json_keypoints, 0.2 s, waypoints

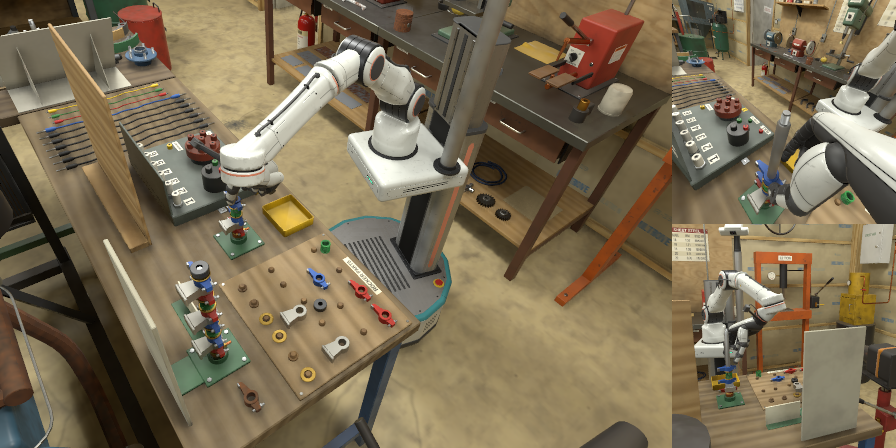R 622 201 189, 27 -28 -92, -72 -69 0, 25, tips 21 34 177, 22 99 178, 9 62 105, -14 57 93, -30 56 83. Base. Camera 755 1105 983, -30 -64 -71, -93 35 8
{"arm": {"points": [589.6, 234.7, 299.4, 638.1, 216.1, 189.0, 605.9, 185.2, 189.1], "thumb": [21.3, 34.3, 176.5], "index": [21.8, 99.1, 177.9], "middle": [8.9, 61.6, 104.6], "ring": [-13.8, 57.3, 92.6], "little": [-30.4, 56.5, 82.9]}, "base": [0.0, 0.0, 0.000]}

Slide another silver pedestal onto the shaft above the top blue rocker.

{"arm": {"points": [562.7, 255.5, 311.9, 612.9, 243.2, 201.3, 585.1, 208.6, 201.5], "thumb": [20.9, 34.4, 176.5], "index": [21.6, 98.7, 177.9], "middle": [8.9, 61.3, 104.6], "ring": [-13.8, 57.2, 94.3], "little": [-30.0, 56.5, 83.7]}, "base": [-0.1, 0.0, 0.000]}
